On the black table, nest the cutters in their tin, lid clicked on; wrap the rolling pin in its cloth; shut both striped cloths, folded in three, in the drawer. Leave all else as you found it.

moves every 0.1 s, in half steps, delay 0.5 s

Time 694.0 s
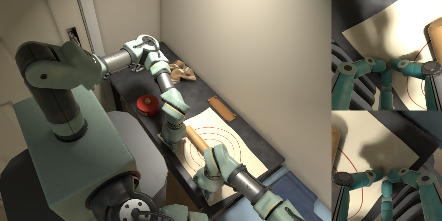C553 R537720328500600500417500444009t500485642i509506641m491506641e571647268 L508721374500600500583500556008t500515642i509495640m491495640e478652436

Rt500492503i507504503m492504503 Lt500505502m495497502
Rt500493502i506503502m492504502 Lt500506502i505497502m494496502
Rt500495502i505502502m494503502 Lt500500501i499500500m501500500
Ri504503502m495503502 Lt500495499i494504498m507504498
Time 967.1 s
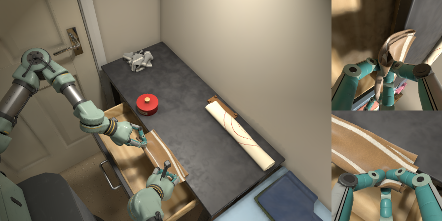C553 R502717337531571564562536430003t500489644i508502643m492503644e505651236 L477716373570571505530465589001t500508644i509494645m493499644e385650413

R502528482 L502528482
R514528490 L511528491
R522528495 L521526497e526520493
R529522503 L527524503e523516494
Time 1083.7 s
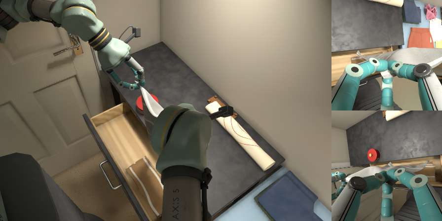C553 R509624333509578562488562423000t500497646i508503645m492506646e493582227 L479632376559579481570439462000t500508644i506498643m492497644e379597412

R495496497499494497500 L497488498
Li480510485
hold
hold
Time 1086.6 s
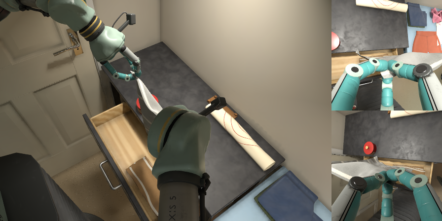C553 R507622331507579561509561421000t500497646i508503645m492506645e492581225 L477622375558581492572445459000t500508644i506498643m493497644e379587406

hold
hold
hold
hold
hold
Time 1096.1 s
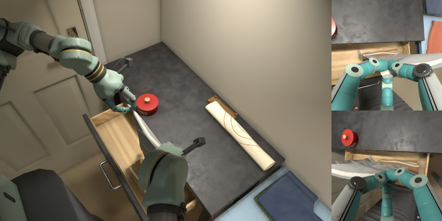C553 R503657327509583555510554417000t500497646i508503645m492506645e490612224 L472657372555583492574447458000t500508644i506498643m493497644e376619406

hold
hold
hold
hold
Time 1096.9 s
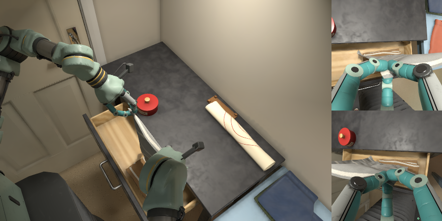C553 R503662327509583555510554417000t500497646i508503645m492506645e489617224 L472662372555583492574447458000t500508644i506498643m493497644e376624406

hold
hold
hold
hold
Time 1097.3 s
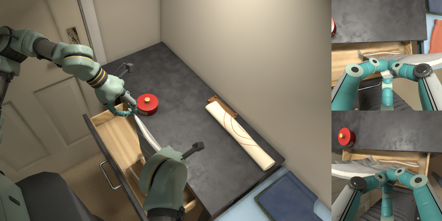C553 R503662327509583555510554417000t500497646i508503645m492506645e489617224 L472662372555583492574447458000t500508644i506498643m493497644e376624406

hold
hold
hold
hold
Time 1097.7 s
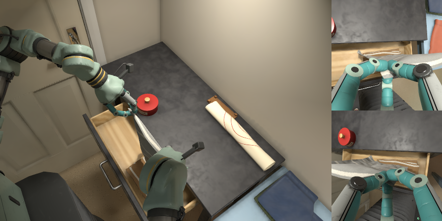C553 R503662327509583555510554417000t500497646i508503645m492506645e489617224 L472662372555583492574447458000t500508644i506498643m493497644e376624406

hold
hold
hold
hold
hold
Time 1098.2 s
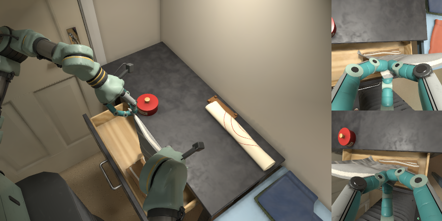C553 R503662327509583555510554417000t500497646i508503645m492506645e489617224 L472662372555583492574447458000t500508644i506498643m493497644e376624406

hold
hold
hold
hold
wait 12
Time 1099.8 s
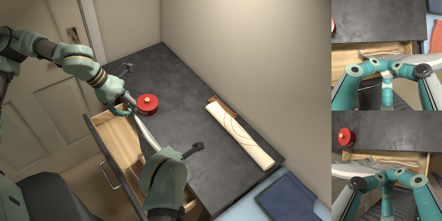C553 R503662327509583555510554417000t500497646i508503645m492506645e489617224 L472662372555583492574447458000t500508644i506498643m493497644e376624406

hold
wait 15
R505498503 L503498502
R512498508501500498500 L512496508502500501500
R527498518502500497500 L527496518503500499500
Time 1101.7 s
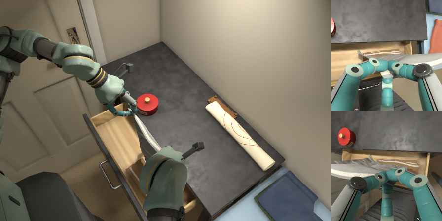C553 R503662327509583555510554417000t500497646i508503645m492506645e489617224 L472662372555583492574447458000t500508644i506498643m493497644e376624406

R540496526 L540496526506500499500
R550496533502502494500 L550498533507498497500
R556496539502502494500 L557498538508498496500
R559496541502502494500 L559496541508498496500
R561496542502502494500 L561494542508498496500
R561496542503502492500 L562496541508498496500
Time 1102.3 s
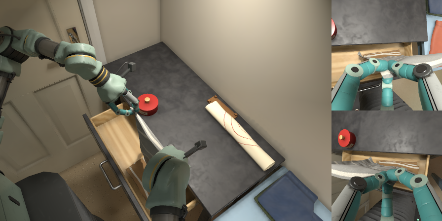C553 R504662328509583555510554417000t500497646i508503645m492506645e490617225 L473662373555583493574447458000t500508644i506498643m493497644e377624406

R563498542504502493500 L562498541509496494500
R562504541506502492500 L562502541509496494500
R562508541507502490500 L562508541508496491500
R560512540508504488500 L562512541509498489500
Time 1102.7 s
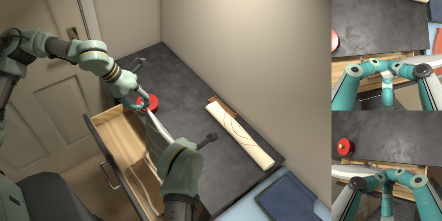C553 R514662334512582556511555417000t500497646i508503645m492506645e491618231 L483662380556583496574448457000t500508644i506498643m493497644e383625404

R560514540508504488500 L560514540510498488500
R559516541509504489500 L560516540512498489500
R559518541509502489500 L558518539512496489500
R557520540510502488500 L556522539510496488500
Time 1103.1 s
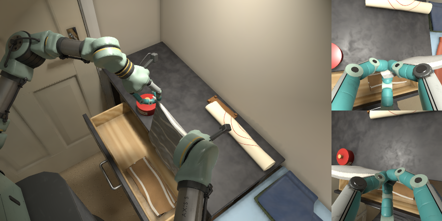C553 R524662341515581557512556418000t500497646i508503645m492506645e493621239 L493662386558581500573448456000t500508644i506498643m493497644e389626402

R555526536509502487500 L555524536510496488500
R552530534509504487500e510534540 L551530536509496487500
R547534534509504487500 L548534532509498487500
R546538533510504488500 L547538531509498487500
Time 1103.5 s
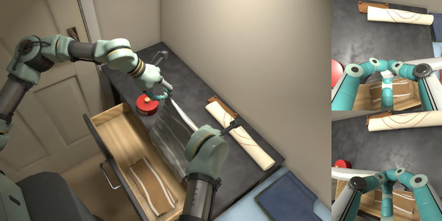C553 R532664346520578559513558420000t500497646i508503645m492506645e495624245 L501664392562578504571446454000t500508644i506498643m493497644e395629401

R544540531510504488500 L545540530509498487500
R544540531510504488500 L545540530509498487500
R542540530509504487500 L543542529508498488500
R542540528509504487500 L542540528508496488500
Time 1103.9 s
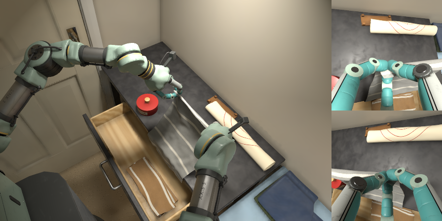C553 R542668353526573563516561422000t500497646i508503645m492506645e497630251 L511668399567574510568445453000t500508644i506498643m493497644e401633400

R538542525508502488500 L538540525509496489500
R532542524507502490500 L533542522508498491500
R529542522507502490500 L532542521507498493500
R527544520504504491500 L528544519507498493500
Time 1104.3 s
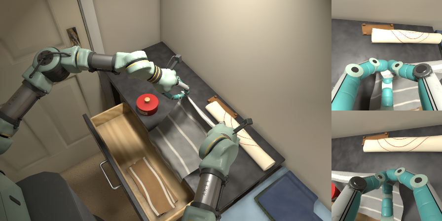C553 R549674358531569566518563425000t500497646i508503645m492506645e499635256 L518674403571569514566443451000t500508644i506498643m493497644e405639400

R527544518504504491500 L528544519507498493500
R526544519504504491500 L527544518507498493500
R525544517 L525544517504498493500
R523544515504502493500 L523544515503498495500
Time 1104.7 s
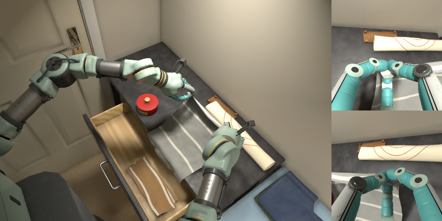C553 R555680362536564568521565427000t500497646i508503645m492506645e500641260 L524680408574565518563441450000t500508644i506498643m493497644e409645399

R519546515 L522544514503498495500
R517546514503500495500 L519544515
R517544511 L517546511502500497500
R513544509502502497500 L513542509
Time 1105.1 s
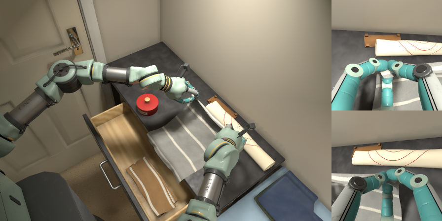C553 R561688366540561569523566428000t500497646i508503645m492506645e500647264 L530688411576561521562441448000t500508644i506498643m493497644e413650398

R512540508 L512540508
R508532506 L508530506501500498500
R505522503501500498500 L505524503501500498500
R501512503 L502512501
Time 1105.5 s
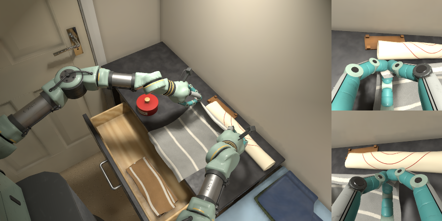C553 R564695369542559569524566429000t500497646i508503645m492506645e501653268 L534695414577559522561440448000t500508644i506498643m493497644e416656397

hold
hold
hold
hold
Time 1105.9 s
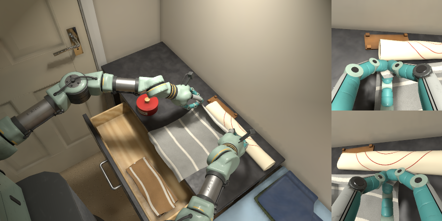C553 R567702370543558569524566429000t500497646i508503645m492506645e500659271 L536701416578559522560440447000t500508644i506498643m493497644e419661395

hold
hold
R493496496
R492496494 L494498498
hold
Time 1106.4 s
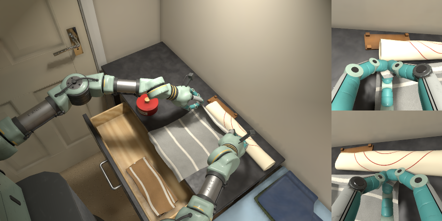C553 R567703371543558570525567430000t500497646i508503645m492506645e500661273 L536703416578558522560440447000t500508644i506498643m493497644e420663395

hold
L495496497
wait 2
R495496497
hold
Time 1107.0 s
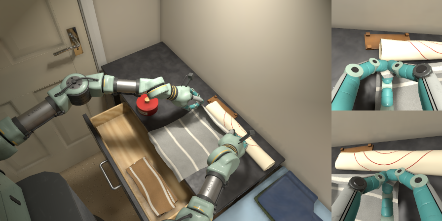C553 R567703371543558570525567430000t500497646i508503645m492506645e500661272 L536703416578558522560440447000t500508644i506498643m493497644e419663395

hold
hold
hold
hold
L495498497
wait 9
R492494494 L492494494
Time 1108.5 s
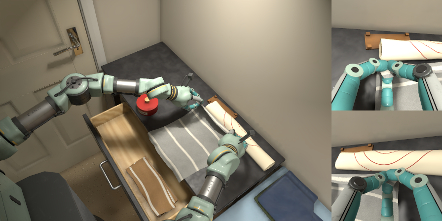C553 R567703371543558570525567430000t500497646i508503645m492506645e500661272 L536703416578558522560440447000t500508644i506498643m493497644e419663395

R487492491499500502500 L487492491499500502500
R478486486498498503500 L478486486496500502500
R470482480496498507500 L472482481494502506500
R463480476494498508500 L465480477493502507500
R459480471492498512500 L460480474491504511500
R455484470491496513500 L457484471491504513500e481472511
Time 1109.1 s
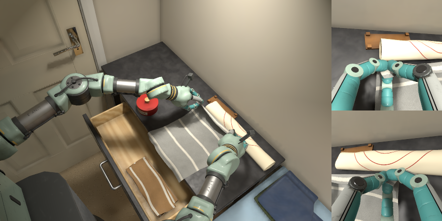C553 R567703371543558570525567430000t500497646i508502645m492506645e500661272 L536703416578558522560440447000t500508644i506498643m493497644e419663395

R455488470490496512500 L454490472490504515500e481474511
R454496472490496512500 L456496473491504513500e481478511
R454502472490498512500 L456502473490502512500
R454508472491498511500 L456508473490502512500
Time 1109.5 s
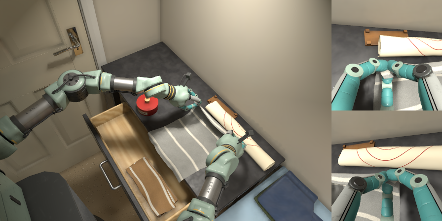C553 R564701368541560569524566429000t500497646i508502645m492506645e501657268 L533701414577560521561440448000t500508644i506498643m493497644e416660397

R456512473491498511500 L456512473490502512500
R458516472492498509500 L457516474491504511500
R462518475492498509500 L461518476492504509500
R462520477493498507500 L464520479493502507500
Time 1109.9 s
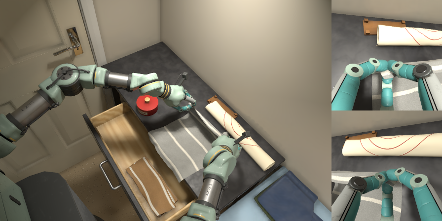C553 R558699364535566567521564426000t500497646i508502645m492506645e502652264 L527700410573566516564442450000t500508644i506498643m493497644e412655400

R466522480493498507500 L466522480494502508500
R467526481493498507500m527483477 L467524481496500509500
R469526482493498507500 L467526481496502509500
R469528482493498507500 L471526483496502509500
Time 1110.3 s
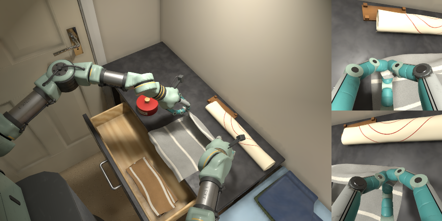C553 R551702360531571564518561423000t500497646i508502645m493506645e502649259 L520702406569571512567443452000t500508644i506498643m493497644e409653402

R471528483494500506500 L472528484496502507500
R474528485494500506500e499502502 L474528485496500507500
R476528486 L477530485497500505500
R477526487497498505500 L478528486497500505500
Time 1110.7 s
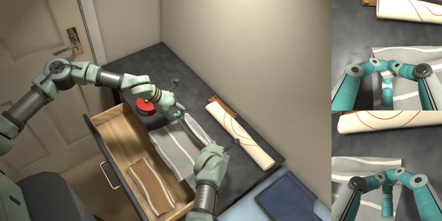C553 R546705357528574561517559421000t500497646i508502645m493506645e503648257 L515706403566574508569444453000t500508644i506498643m493497644e406654404

R480524487 L480526487
R483518489498498503500 L482520491498502503500
R488514492 L486514493
R492508494
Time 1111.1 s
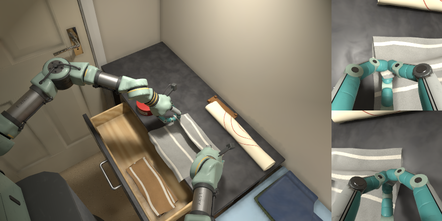C553 R542710355525577559515557419000t500497646i508502645m493506645e503648255 L511710401563577506570446454000t500508644i506498643m493497644e404655406

L495502497
hold
R497498498
hold
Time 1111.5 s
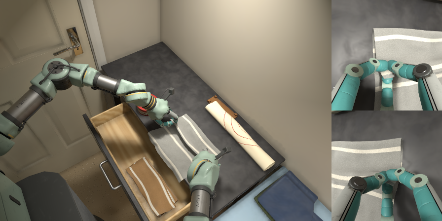C553 R539714353523578558514556419000t500497646i508502645m493506645e503648255 L508714399561579505572447454000t500508644i506498643m493497644e403656407

hold
hold
hold
R498498499
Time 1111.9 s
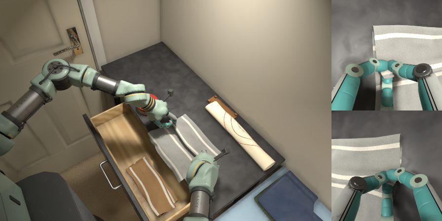C553 R539716353522579558514556418000t500497646i508502645m493506645e503649254 L507716399561579504572447454000t500508644i506498643m493497644e402657407

R500498500 L498496499
hold
hold
hold
L498498499
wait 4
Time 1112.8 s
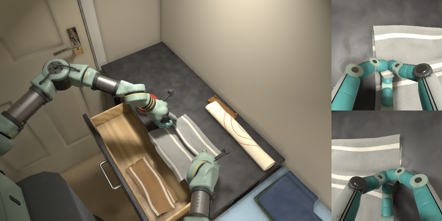C553 R539716353522579558514556418000t500497646i508502645m493506645e503649255 L508716399561579504572447454000t500508644i506498643m493497644e402657407

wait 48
Rt500523483i473487478m526484478 Lt500486491i481509486m521511485
Rt500514491i481491488m518488488 Lt500487492i482509487m520511486
Rt500500498i494499498m505496498 Li483508488m520510487
Rt500493500i501503501m499500501 Lm519510487
Rt500494500i501504502m499500501 Lt500488493i484508489
Rt500495500 Lm519510488
Rt500495500i503503501m498501500 Lt500489494i485507490m518509489
Rt500498500 Lt500494497i491503495m511505494
Lt500501501i500498501m501500500
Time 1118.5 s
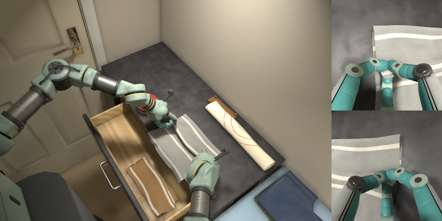C553 R539716353522579558514556418000t500495647i508502645m492505646e503649255 L508716399561579504572447454000t500508644i506498643m492497644e403657407

Lt500505502i505495503m497497502
Rt500498500i502501500m498501500 Lt500507502i508493503m494496502
R496498499 Lt500507502i508494503m494496502
Rm498501500 Lt500503501i504497501m497498501
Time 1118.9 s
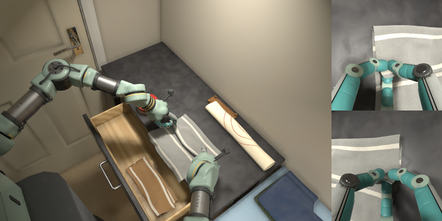C553 R539716353522579558514556418007t500487647i509506647m490505647e503649255 L508716399561579504572447454000t500508644i506498643m492497644e403657407

Li501500500
Rt500498500i502501500m497502500 Lt500501500i501500500m499499500
hold
Rt500498500m498501500 Li501499500
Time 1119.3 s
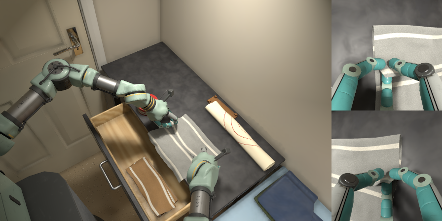C553 R539716353522579558514556418012t500486647i512507647m488507647e503649255 L508716399561579504572447454011t500514647i511493646m488494646e402657407

hold
Rt500498500i502501500m498501500 Lt500502500i502499500m498499500
R495498497t500498500 L497498498
R493498493t500498500i503501500m498501500 L493498496t500503500i502499500m498499500
R488498490 L487498491
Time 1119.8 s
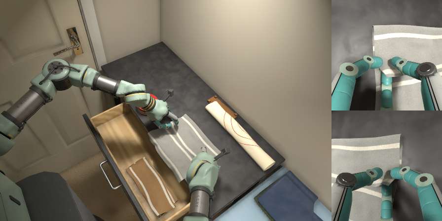C553 R539716353522579558514556418017t500484647i514508647m486508646e503649255 L508716399561579504572447454017t500517647i514492647m486492647e403657407

R481496485 L480496487
R473494482 L474496481
R470494480 L469494477
R468494479 L468496479
R472496481 L472496481
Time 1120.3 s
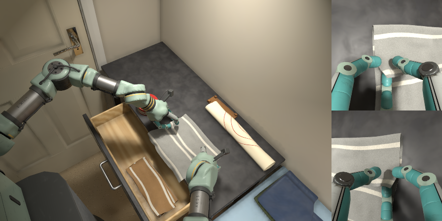C553 R538716353522579558514556418022t500481647i516509647m483510647e503649255 L507716398561579504572447454022t500519647i516491647m484491647e402657407

R477496485 L477496485
R483496489 L484496487
hold
hold
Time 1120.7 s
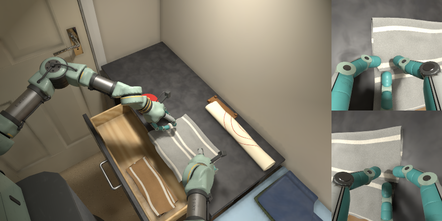C553 R535716350522579558514556418024t500480647i518510647m483510647e503647252 L504716396561579504572447454023t500520647i517490647m483490647e400656408

L497498498
hold
hold
R493496496499498497500t500499500m499500500 L494496498500502500500i501499500m499499500
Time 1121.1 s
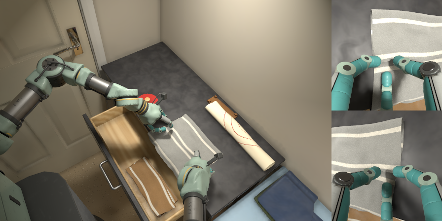C553 R532715348522579558514556418024t500480647i518510647m483510647e503645250 L501715394561579504572447454023t500520647i517490647m483490647e398655409

R490496493501496496500t500497500i502502500m497502500 L489496495503506499500t500503500i503498500m497498500
R486494488500490493500t500497500 L483492493506512499500
R481492485501484488500t500496500i503502500m497502500 L476490489509516497500
R476490479500478486500t500496500i503502500m497502500 L472490488511522495500t500503500i503498500m497498500
R472488477499476483500i504502500m497502500 L467490485513524494500
R471488476498474482500t500496500i504502500m496502500 L464490486513526494500t500505500i504498500m495498500
R469488475498474482500i504502500 L462488485513528494500t500502500m497499500
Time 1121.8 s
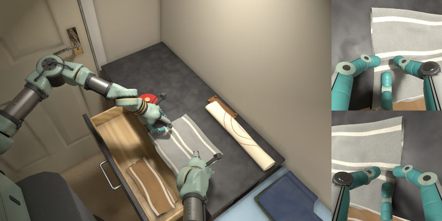C553 R531715348522579558515556418025t500479647i518510647m482510647e503644249 L500716394561579504571448454025t500521647i518490647m482490647e397655410

R469488475498474482500t500495500i504502500m496502500 L464488486513528494500t500505500i505497500m495497500
R469490475500474481500e503508466 L464488486513528494500t500502500i503499500m498498500
R469492477499474483500t500495500i504502500m496503500e505512467 L467490485513528494500t500505500i505497500m495497500e473492508
R470496480501476484500e504514472 L469494485513526494500t500502499i502499499m498499499
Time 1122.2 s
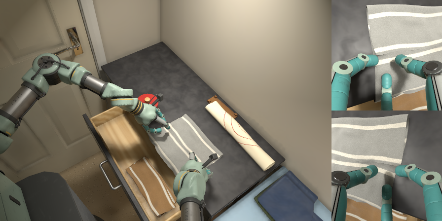C553 R528714345522577560526554420034t500475647i521513647m478513647e503643245 L497714392563578502565449444033t500525647i521488647m479488647e393654411

R471500486500478486500t500496500i505503500m495503500 L473500482512522496500t500506499i505497499m495497499
R472508491502480487500t500497500 L478506483511520495500t500503500i502499500m498499500
R474512495503482488500t500495500i505503500m495502500 L482512483509518494500t500506500i505497500m494497500
R474514500504484491500m497501500 L485514483507516493500m496498500
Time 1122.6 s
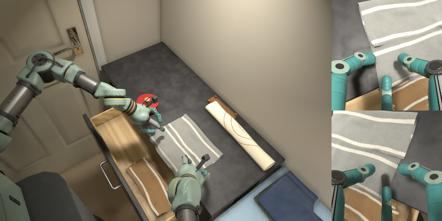C553 R524713342521576562542550424044t500470647i526515647m474515647e503641240 L491713390565576498555451432043t500529647i525485647m475485647e387654414

R476516501504486491500t500495500i504502500m496502500 L488518482507516493500t500506500i506497500m494497500
R474516502504486491500m497502500 L487518480507516493500t500503500i503498500m497498500
R476518501504486491500t500495500i504503500m495503500 L488518482507516493500t500505500i505497500m495497500
R474518502504484491500t500497500m497502500 L488516482507514493500
